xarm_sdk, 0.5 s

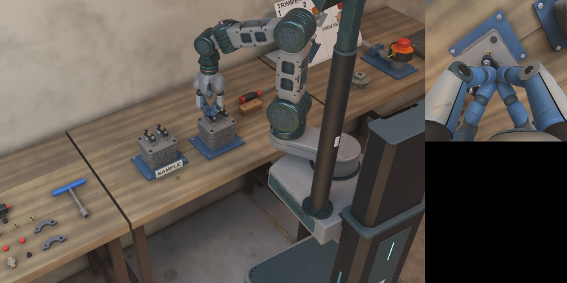R 427 245 979, 0 0 -100, 96 27 0, 6, tips 0 -11 157, 12 0 157, 0 13 157, -13 0 157. Base. Camera -763 876 2018, 66 -35 -66, -49 -87 -2
arm.set_servo_cartesian([426.6, 245.1, 978.5, 180.0, 0.0, 105.4])
arm.set_gripper_position(31)
arm.move_thumb(0.0, -11.5, 157.5)
arm.move_index(12.0, 0.0, 157.4)
arm.move_middle(0.0, 13.4, 157.1)
arm.move_ring(-13.4, 0.0, 157.2)
base.move(0.0, 0.0, 0.0)

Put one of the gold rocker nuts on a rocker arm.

arm.set_servo_cartesian([427.2, 244.7, 977.6, 180.1, 0.0, 35.9])
arm.set_gripper_position(0)
arm.move_thumb(0.0, -7.4, 155.7)
arm.move_index(4.4, 1.0, 153.5)
arm.move_middle(0.0, 6.8, 154.1)
arm.move_ring(-5.8, 1.0, 153.5)
base.move(0.3, 0.0, 0.0)
